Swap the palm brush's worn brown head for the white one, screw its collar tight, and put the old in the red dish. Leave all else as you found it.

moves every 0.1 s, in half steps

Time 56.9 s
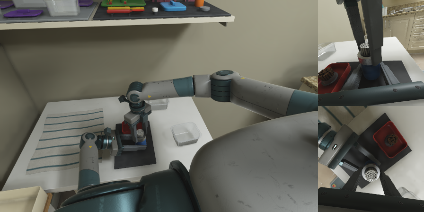C539 R479671403500600500570500571058e562586389 L483683404588537530533500406057e451651303

R504502499500640500500
R504500499500644500500e499526492
R504500499500644500500
R504500499500644500500
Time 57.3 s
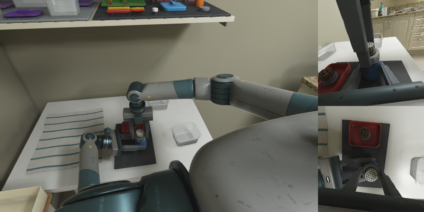C539 R479671403500600500600500499058e562589388 L483683404588537530533500406057e451651303

R504500499500644500500
R504500499500644500500
R504500499500644500500
R504500499500644500500
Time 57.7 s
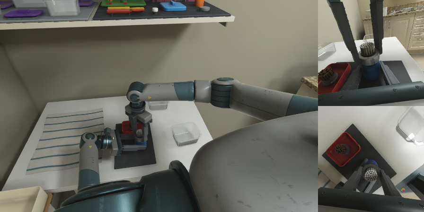C539 R479671403500600500568500426058e563592388 L483683404588537530533500406057e451651303

R504500499500644500500
R504500499500644500500e498528488
R504500499500644500500
R504500499500644500500
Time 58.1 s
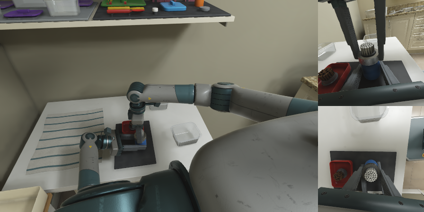C539 R479671403500600500492500400058e563596386 L483683404588537530533500406057e451651303

R504500499500644500500
R504500499500644500500
R504500499500644500500
R504500499500644500500e492534479
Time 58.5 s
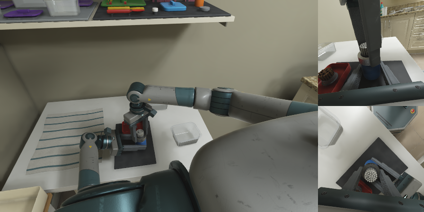C539 R479671403500600500422500438058e563600384 L483683404588537530533500406057e451651303

R504500499500644500500
R504500499500642500500
R504500499500642500500
R504500499500644500500
